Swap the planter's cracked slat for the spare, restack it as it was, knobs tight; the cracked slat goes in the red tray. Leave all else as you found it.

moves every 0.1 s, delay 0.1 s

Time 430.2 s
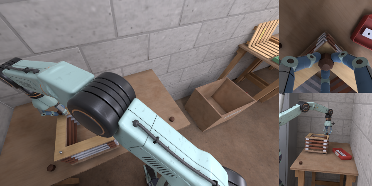C554 R402626314500600500580500561024t500481646i516511646m482510646e480551279 E487553

Rt500507497i492495496m511497496
Rt500503499i497498499m504499499
R500500502500498500500t500499500i501501500m499500500
Rt500497500i502502500m497502500
R499500502501498500500t500495500i504503500m496503500
R499499501501497501500t500492500i507503500m494505500
R500498500500495501500t500492500m494505500
R501499500500485500500t500495500m497503500
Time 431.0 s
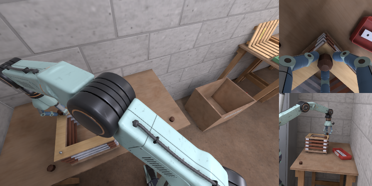C554 R402626314500600500577500564037t500474646i522514646m476513646e481550278 E487553

R500500500500471499500i502500500m499500500
R500500500500458499500
R500500500500451500500
R500500500500448500500
R500500500501448500500
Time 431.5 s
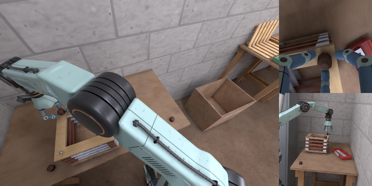C554 R402626314500600500528500596043t500471646i524515646m474514646e481550279 E487553

R499500500501448500500
R500500500500447500500
R500501500500447499500
R500500500500447499500
R500500500500447500500
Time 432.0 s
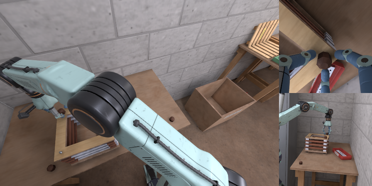C554 R402626314500600500428500570043t500471646i524515646m474514646e481551278 E487553

R500500500500447500500
R500500500501447500500
R500500500501447500500
R500499500500446500500
R500500500500447499500
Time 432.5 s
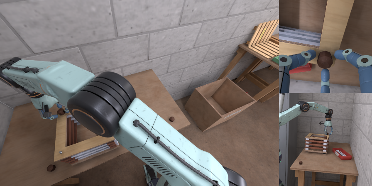C554 R402626314500600500401500487043t500471646i524515646m474514646e481550278 E487553

R500501500501448500500
R500500500501448500500
R501499500501448500500
R500500500500447499500
R500500500500447499500
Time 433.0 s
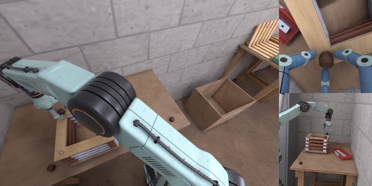C554 R402626314500600500458500409043t500471646i524515646m474514646e481550278 E487553

R500501500500447500500
R500500500501448500500
R500500500501449500500
R500500500500455500500
R500500500500464500500
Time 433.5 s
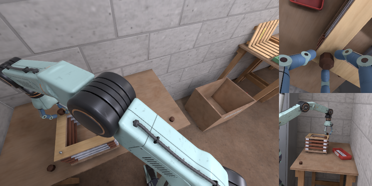C554 R402626314500600500560500420043t500471646i524515646m474514646e481550279 E487553

R500500500500479500500
R500500500500491500500
R500500500
hold
hold
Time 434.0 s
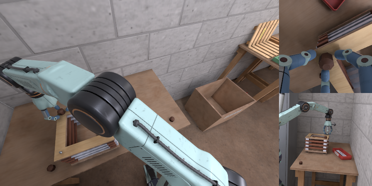C554 R402626314500600500580500439043t500471646i524515646m474514646e481550279 E487553

R501499500500501500500t500510500i497498500m509495500
R501498499500502500500
R501499499t500504500i497498500m505498500
R500501499500501500500t500503500i496498500m504498500
R500501500500502500500t500499500i496498500m499501500
R500501500500504500500i496498500
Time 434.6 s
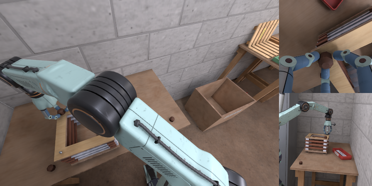C554 R402626314500600500578500438030t500478646i521513646m481511646e481550278 E487553

R501501501500515500500t500501500i499499500m502499500
R500501500500529500500t500505499i496497498m507496498
R500500500500542500500t500508497i493495496m511494496
R500500500500549500500t500508497i491495496m511494495
R500500500499552500500t500508496i490495495m510493494
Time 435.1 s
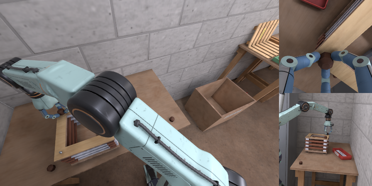C554 R402626314500600500546500411026t500480646i519510646m483511646e481550278 E487553

R501499500499553500500t500509496i488495494m511493494
R501499500500552500500m511492494
R500499500500554500500
R500499500500554501500
R500499500499554501500
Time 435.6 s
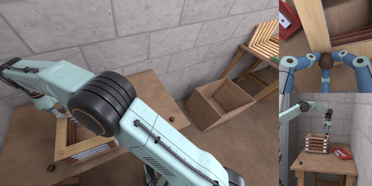C554 R402626314500600500452500412024t500481646i518510645m483510646e481550278 E487553

R500499500499552500500
R500499500499553500500
R500499500500554500500
R500499500500553500500
R499499500500554501500
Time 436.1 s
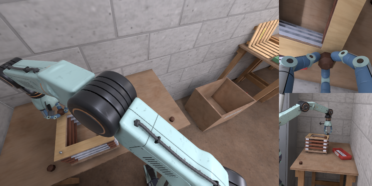C554 R402626314500600500400500494024t500481646i518510645m483510646e481550278 E487553

R499499500499554501500
R500499500499553501500
R500499500500552500500
R499499500500553500500
R499499500500553501500
